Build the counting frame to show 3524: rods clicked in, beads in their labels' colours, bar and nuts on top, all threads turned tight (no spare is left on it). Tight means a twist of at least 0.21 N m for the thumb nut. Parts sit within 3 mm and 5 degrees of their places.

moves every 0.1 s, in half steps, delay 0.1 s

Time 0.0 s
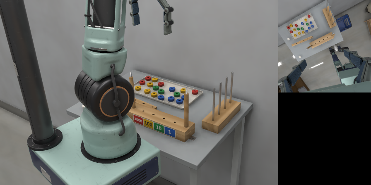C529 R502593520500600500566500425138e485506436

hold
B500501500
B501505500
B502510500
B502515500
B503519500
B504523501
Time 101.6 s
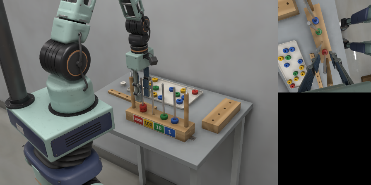C529 R491660542500600500438500422039e465513503

R501398502
R502406504
R509430509498494501500
R521458518498488501500
R540484533499480503500
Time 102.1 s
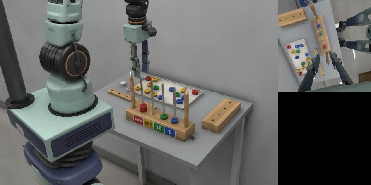C529 R492637544501600500440500420039e455508491

R556502545501470502500
R564516552500464500500e561526542
R562528553500464500500
R562540553502464499500
R562546551502462499497
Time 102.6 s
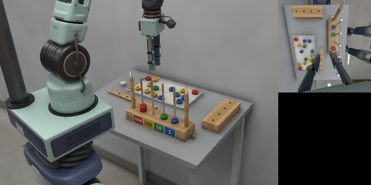C529 R508640556499600499466499406039e471515502

R561548549502462499500
R561548549502464499500
R561548549502464499500
R559550550504462498500
R559550550504462498500
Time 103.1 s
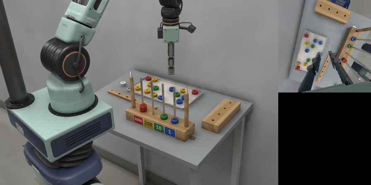C529 R524653570499600499501499400036e488531514

R561548549501462497500
R561548549501464497497
R559548550504464498500
R556548545504464498500
R550550539502466499500
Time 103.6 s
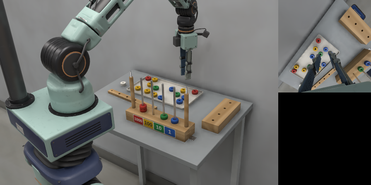C529 R541666583499600499536500407033e501551523

R534554529502478499500
R519554519502488499500
R510544510
R505532504e509522500
R501516502
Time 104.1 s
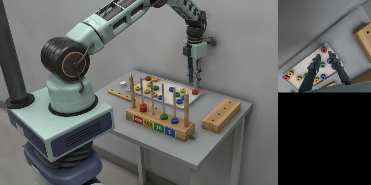C529 R548680589499600499550500413033e506565527

hold
R500500500
R500500500
hold
hold
R500506500500502500500
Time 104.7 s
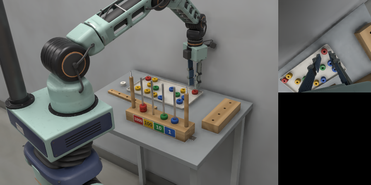C529 R548681589500600500549500413033e506565527

R500514500500506500500
R498526501500508500500
R498532501502506499500
R500530500
R501522497500502500500
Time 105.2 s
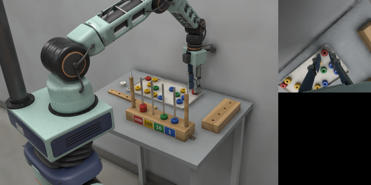C529 R547688589500600500545500411033e506569528

R502510499
hold
hold
R500500500500500500489
hold
hold
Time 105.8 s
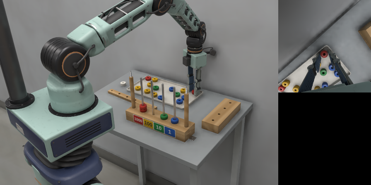C529 R548689589500600500545500411029e506570529

hold
hold
R500500500500500500493
R500500500500500500504
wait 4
R500488500500504500500
R497474499500508500500
R493452495500516500500
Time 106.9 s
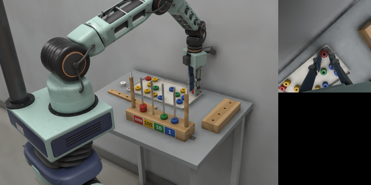C529 R547686589500600500542500409029e506568528

R482438487500524500500
R464434472498530501500
R445438457498532501500
R434442449498534501500
R430446447498536501500
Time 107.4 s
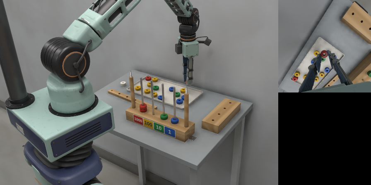C529 R536670580501600501515501401029e497546522

R429448445498536501500
R429446445496534502500
R429446445496534502500
R430448447498534501500
R429448445498536501500
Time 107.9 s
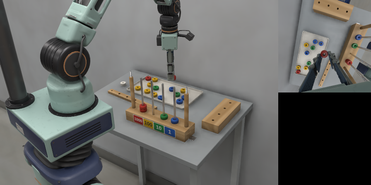C529 R517655565501600501482501402029e480524512

R430446447499536503500e441446450
R430446447497536504500e438450445
R430446447496534502500e434456445
R430448447498534501500
R435452451498532501500
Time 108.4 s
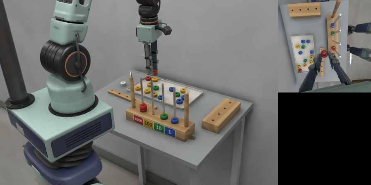C529 R498640550501600501450501413028e462510496

R450468461499526503500
R465486473497518504500
R482506487498510501500
R493518495
R497514499
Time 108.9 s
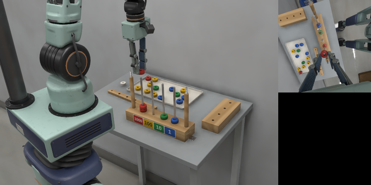C529 R489638544501600500438500422028e454507490

hold
R500500500
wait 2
R500508500
R500516500
R502522499
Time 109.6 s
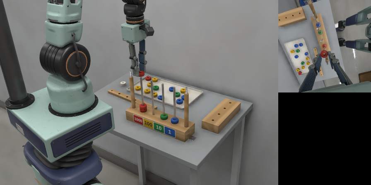C529 R489640544500600500438500422028e456508492

R502528499
R500544500
R500560500
R500576500
R500586500
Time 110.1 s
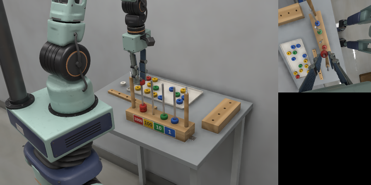C529 R489652544500600500438500422028e463512501

R499582498
R499568498
R500548500
R500530500500500500500
R500512500
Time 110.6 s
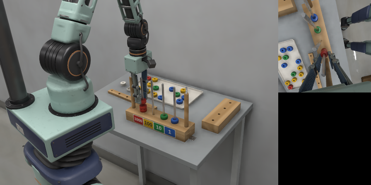C529 R489671543500600500438500422028e471521513

hold
hold
R500500500500500500511
hold
hold
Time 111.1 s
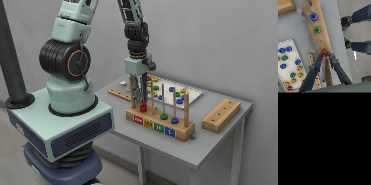C529 R489671544500600500438500422030e472521514

hold
hold
hold
R500488500
R500472500
R500448500
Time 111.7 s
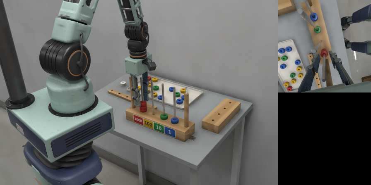C529 R489670544500600500438500422039e470519511

R499426498
R499408498
R498402501
R500402504
R501410511
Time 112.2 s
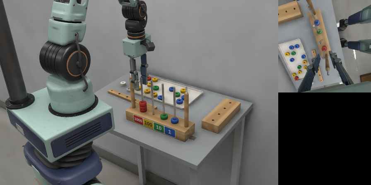C529 R489647544501600500438501422039e457509494

R505438534
R508468561
R511500583
R513522595
R513542595
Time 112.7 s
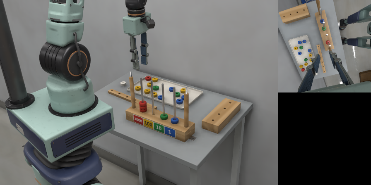C529 R491637558500600500438500422039e460512501

R513554591e549546578
R512558586
R512558586
R512558589
R512558589
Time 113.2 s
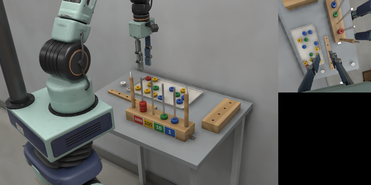C529 R494651582500600499438499422039e471526523

R512558586
R512560586
R512562586
R514562581
R509566563
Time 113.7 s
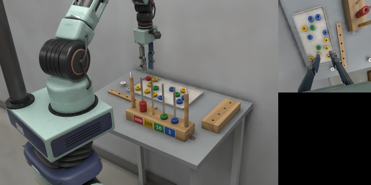C529 R498667606500600498438499422039e475548542

R507568542
R503556523
R502536508
R503516501
R502504499
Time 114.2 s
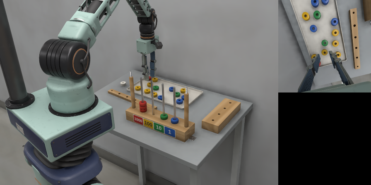C529 R499681614500600499438499422039e476559548

hold
hold
hold
R500506500
R500516500
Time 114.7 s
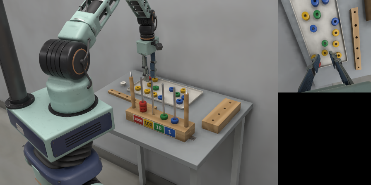C529 R499681614500600500438500422039e476559548

R500528500501500502500
R500534500
R502528499
R500518500
R500510500
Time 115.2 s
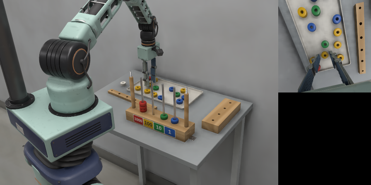C529 R499688614500600500438500422039e477564549

R500504500
hold
R500500500500500500483
hold
hold
hold
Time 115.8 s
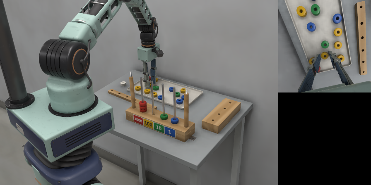C529 R499689614500600500438500422030e477564549

hold
hold
R500486500
R501470497
R501448488
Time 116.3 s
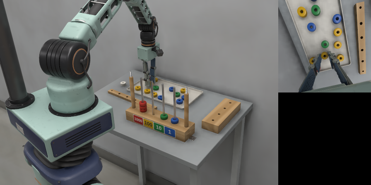C529 R499686614500600500438500422029e476562548

R501432472e501438468
R501426447e503422455
R500430425e499414444
R500436416e496416438
R501438413e494424438
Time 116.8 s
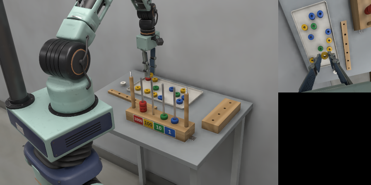C529 R499667598500600501438501422029e476540535

R502440415e490430435
R503438412e488434431
R503438412e484438429
R501440413e479442427
R501440413e475446427
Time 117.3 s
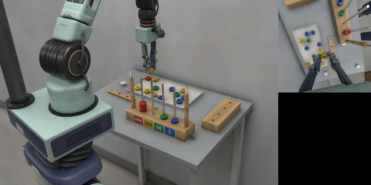C529 R500651575500600501438501422029e471522515

R501440413e469450426
R502442410e465456423
R503446408
R503458405
R502472403
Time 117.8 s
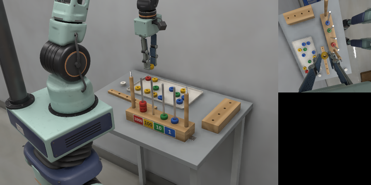C529 R500636550500600501438501422029e461510494

R502492415
R502506436
R502520462497500499500
R501524486
R501516497
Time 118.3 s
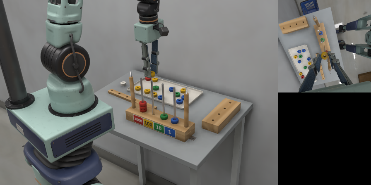C529 R501638535500600500438500422029e457508488

R500506500
hold
hold
hold
R500508500
R500518500
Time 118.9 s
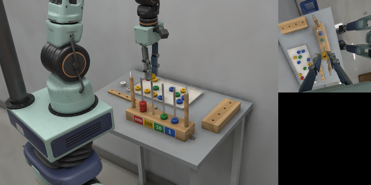C529 R501639535500600500438500422029e458508489

R500526500
R500532500
R500550500
R500570500
R500588500
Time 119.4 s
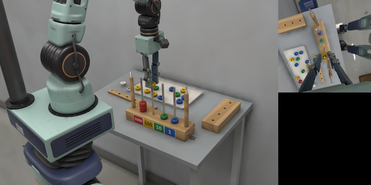C529 R501652535500600500438500422029e466511496

R500596500
R500590500
R500580500502500499500
R499558498
R500534500
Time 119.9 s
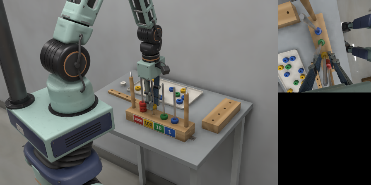C529 R501674535500600500438500422029e480523510

R500514500
hold
hold
R499500498500500500510
R500500500
